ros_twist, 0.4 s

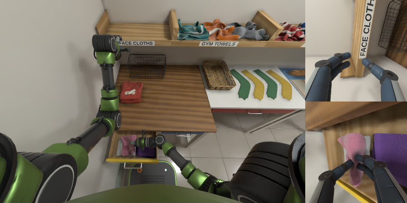R 302 134 750, 12 57 -81, 6 -82 -56, 3, tips 0 -14 145, 12 6 147, -12 6 147. L 776 200 1238, 98 -2 -22, -22 0 -98, 26, tips 0 22 146, 12 -21 147, -12 -21 146. Base. Head 0 57. Camera 103 0 1639, 54 0 -84, 0 -100 0

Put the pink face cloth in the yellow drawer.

right_twist: {linear: {x: -0.001, y: -0.037, z: -0.040}, angular: {x: 0.08, y: -0.02, z: 0.02}}
right_gripper: {position: 0.000}
right_thumb: {thumb_x: 0.000, thumb_y: 0.000, thumb_z: 0.000}
right_index: {index_x: 0.000, index_y: 0.000, index_z: 0.000}
right_middle: {middle_x: 0.000, middle_y: 0.000, middle_z: 0.000}
left_twist: {linear: {x: 0.000, y: 0.000, z: 0.000}, angular: {x: 0.00, y: 0.00, z: 0.00}}
left_gripper: {position: 0.026}
left_thumb: {thumb_x: 0.000, thumb_y: 0.000, thumb_z: 0.000}
left_index: {index_x: 0.000, index_y: 0.000, index_z: 0.000}
left_middle: {middle_x: 0.000, middle_y: 0.000, middle_z: 0.000}
cmd_vel: {linear: {x: 0.000, y: 0.000}, angular: {z: 0.000}}
head: {pan: 0.00, tilt: 0.00}
